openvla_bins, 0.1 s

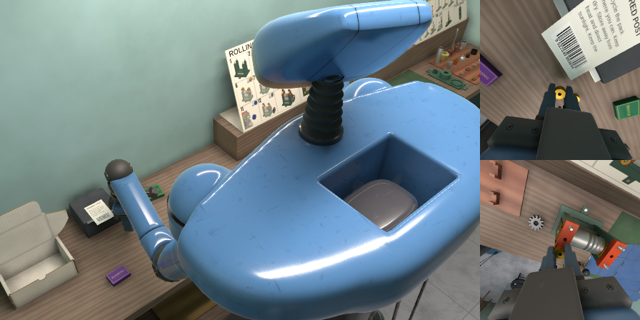R 327 -175 1804, -1 74 67, 31 -63 71, 19. L -345 201 1534, -1 75 67, 6 -66 75, 19. Base. Camera 1224, 1 -74 -67

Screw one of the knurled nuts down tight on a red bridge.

128 128 128 128 158 154 0 128 128 128 128 128 128 1 128 128 128
